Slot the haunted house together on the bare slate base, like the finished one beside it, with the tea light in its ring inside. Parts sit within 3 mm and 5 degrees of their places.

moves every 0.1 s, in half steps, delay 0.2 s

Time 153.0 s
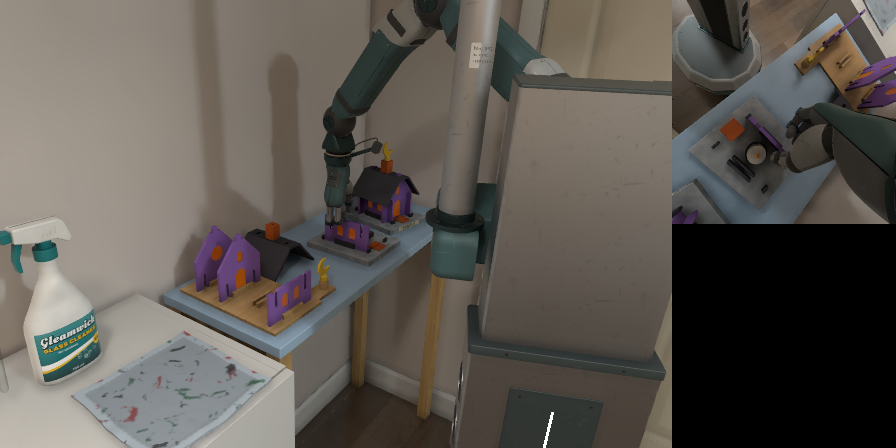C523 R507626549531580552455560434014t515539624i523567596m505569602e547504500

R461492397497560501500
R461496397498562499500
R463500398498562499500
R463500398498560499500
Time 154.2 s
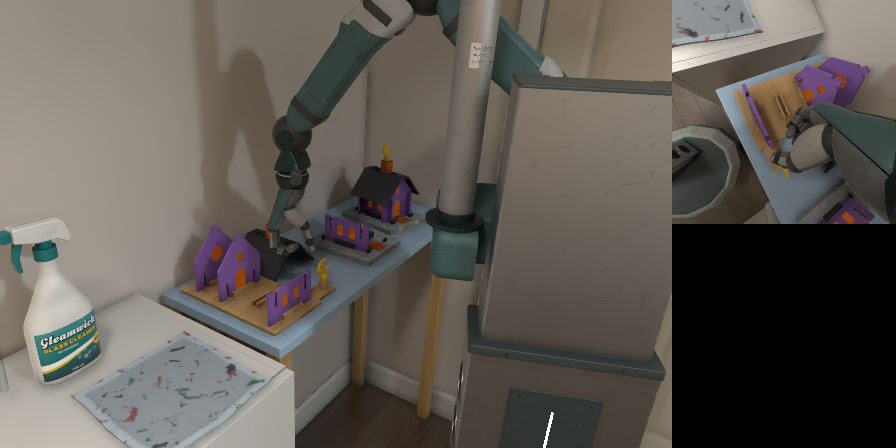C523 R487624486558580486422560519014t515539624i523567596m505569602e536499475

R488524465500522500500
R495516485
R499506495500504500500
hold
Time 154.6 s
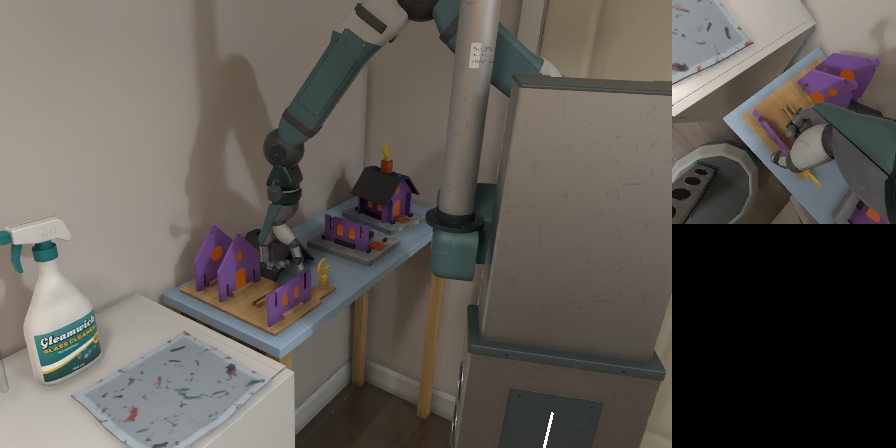C523 R483629475554580473429560536014t515539624i523567596m505569602e533501470

hold
R502508501
R502518501
R502528501
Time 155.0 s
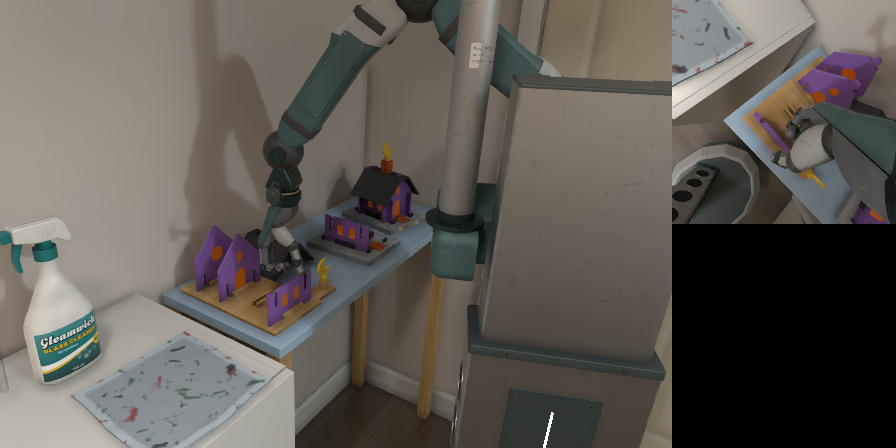C523 R483629475554580473429560536014t515539624i523567596m505569602e532502469

R502532501
R502532501
R503530499
R501526498
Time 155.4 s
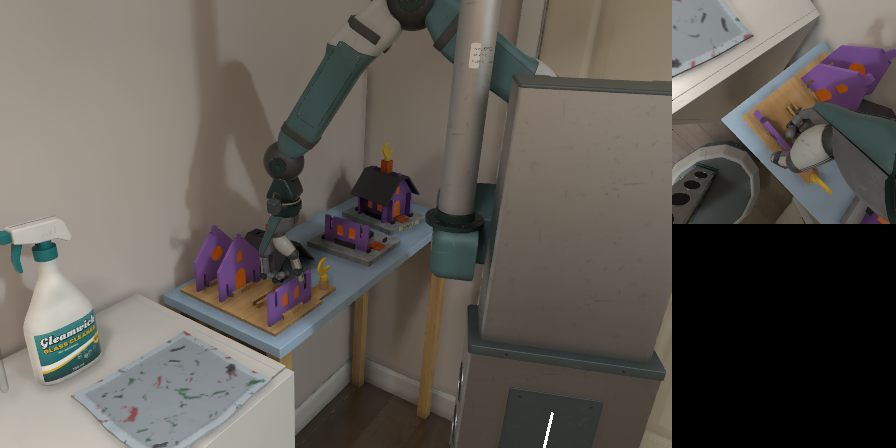C523 R483635475554580473429560536014t515539624i523567596m505569602e530505470

R501522498
R503518499
R503512499
hold
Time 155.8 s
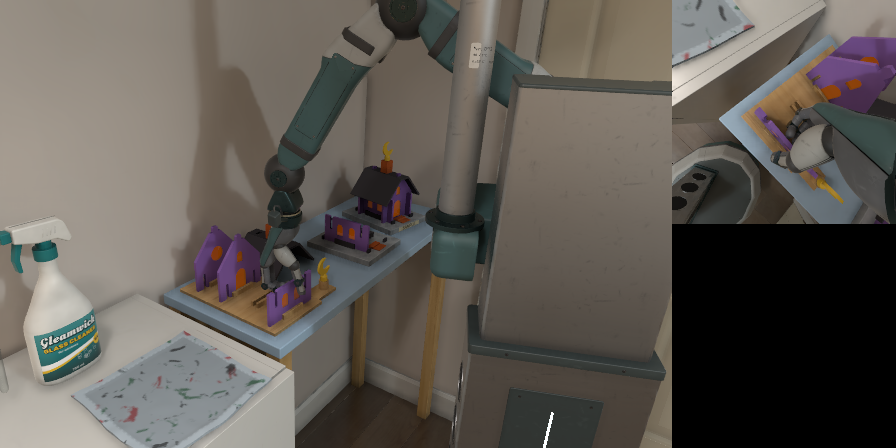C523 R483640475554580473429560536014t515539624i523567596m505569602e527508470

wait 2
R500500500t503514495
hold
Rt503513495
Rt503513493
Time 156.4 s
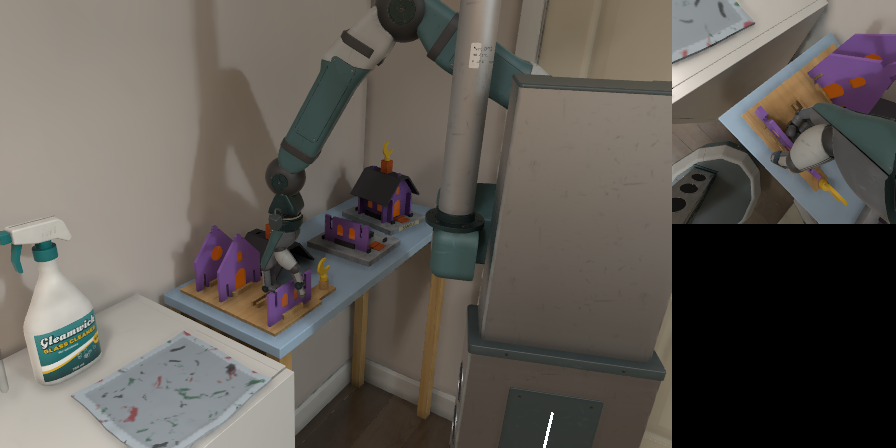C523 R484641475554580473429560536012t516541624i523567596m505569602e527509471

Rt503512493
Rt502512492
Rt502512492
Rm500499500
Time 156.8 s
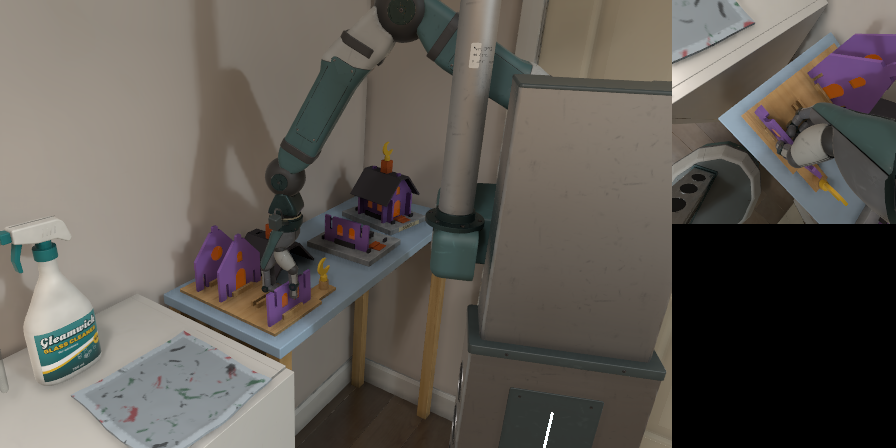C523 R484641475554580473429560536000t519556617i523568596m505569602e527509471

hold
hold
R500486500t503511493
R500472500t502511493
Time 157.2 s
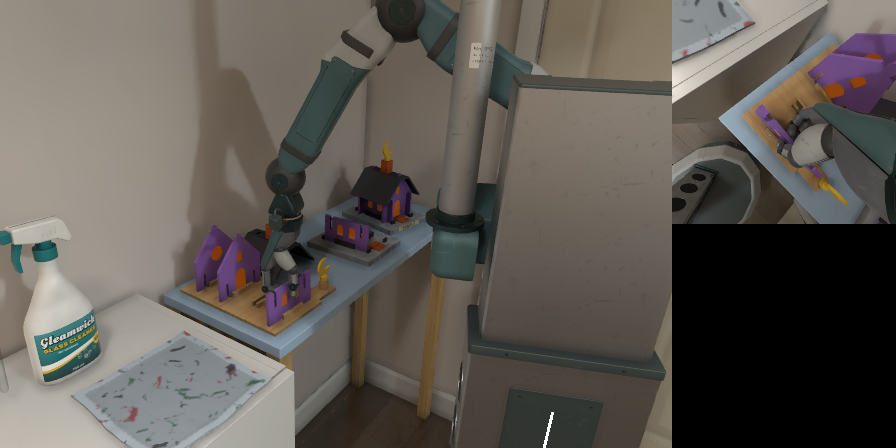C523 R484641474554580473429560536000t519558616i523568596m505569601e527509471

R499456502
R501444505
R506430513500506500500
R512422526500514500500
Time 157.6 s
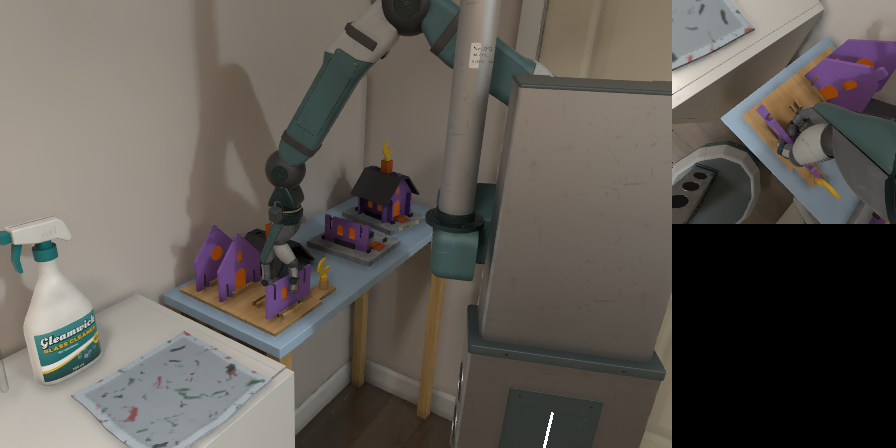C523 R483635475553580473429560536000t520558616i523568595m505570601e531504470

R522426553500526500500
R530440579499538497500
R536464599499546497500
R543486607499550497500
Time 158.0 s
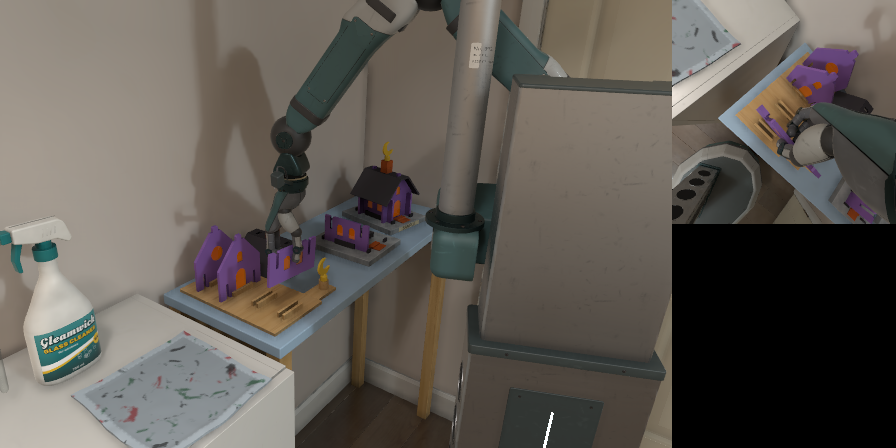C523 R486621480550580468433560544000t520558616i523568595m505570601e538496472

R546496609498552499500
R546498609500554500500
R545500611500554500500
R545500611500554500500
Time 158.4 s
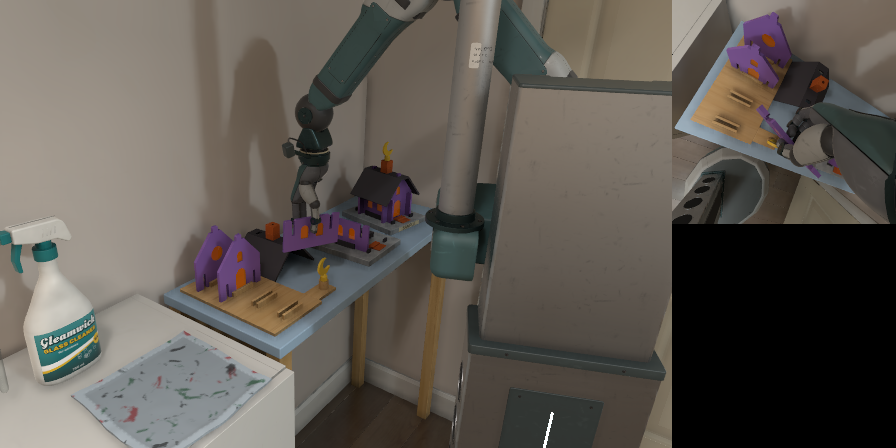C523 R494616501537579451453561564000t520558616i523568595m505570601e546493482

R546502609498554499500
R544500608498554499500
R544500608500554500500
R544500608500554500500
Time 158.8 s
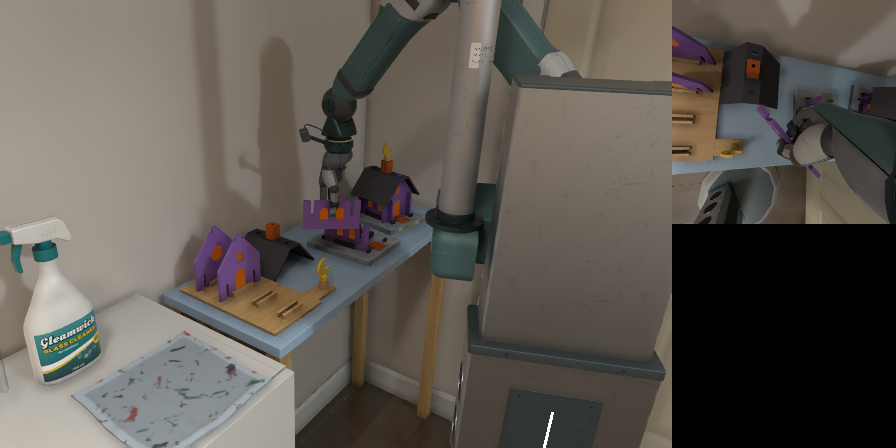C523 R504616526513579440485561578000t520558616i523568595m505570601e553495495

R546502607500552500500
R545508604500552500500
R539524591500546500500
R532540575500538500500
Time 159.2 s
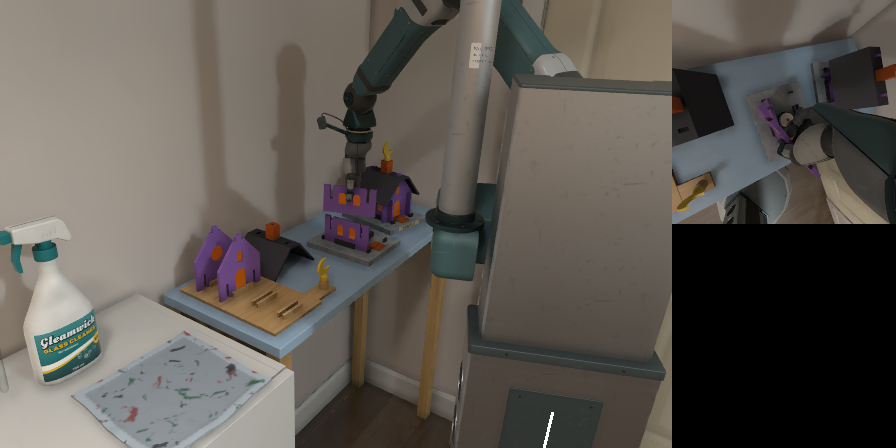C523 R511616546493579439512561578000t520558616i523568595m505570601e557498503

R521554550500526500500
R511558528500514500500
R505554510500506500500
R501540503
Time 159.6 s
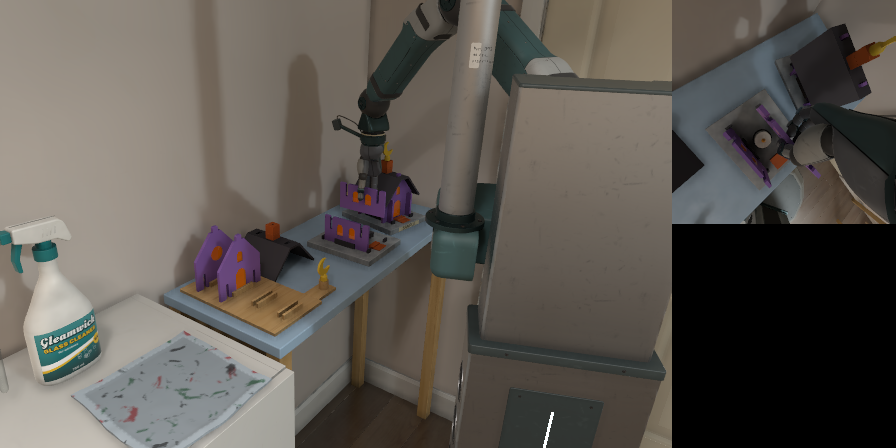C523 R518623562476579443534561571000t520558616i523568595m505570601e559506513

R498522499
R498508499
R500500500502500501500
hold
